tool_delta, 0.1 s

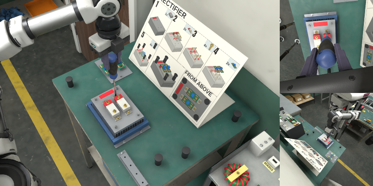R -86 670 620, -1 100 0, 74 1 67, 33. Base. Camera 906, 0 80 60, 100 0 0

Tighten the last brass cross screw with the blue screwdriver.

R500502502500500536491 B500500500
